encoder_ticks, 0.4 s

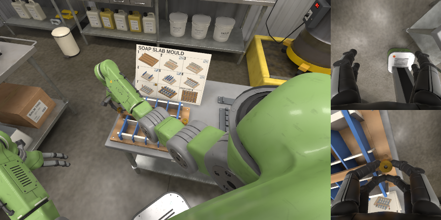R joints -9 38 10 56 133 130 113, 631 -107 89, 0 1 -100, 87 48 0, 20, tips 19 -18 146, 18 18 146, -18 5 141, -18 -5 141. L joints 10 -15 65 65 114 154 -166, 477 270 127, 0 0 -100, 0 -100 0, 126, tips 18 74 147, 18 -74 147, -18 -74 147, -18 74 147. Torso joints 746. Base. Head -33 55. Camera 93 -37 773, 48 -31 -82, -55 -84 0
1946,2478,2164,2680,3564,3530,3333,20,19,-18,146,18,18,146,-18,5,141,-18,-5,141,2163,1881,2791,2783,3349,3806,162,126,18,74,147,18,-74,147,-18,-74,147,-18,74,147,746,0,0,2048,1671,2676

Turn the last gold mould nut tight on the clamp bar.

1947,2477,2162,2683,3564,3528,3356,5,19,10,132,19,-20,124,-18,-18,127,-18,17,127,2161,1882,2791,2782,3348,3806,163,126,18,74,147,18,-74,147,-18,-74,147,-18,74,147,746,0,0,2048,1671,2676
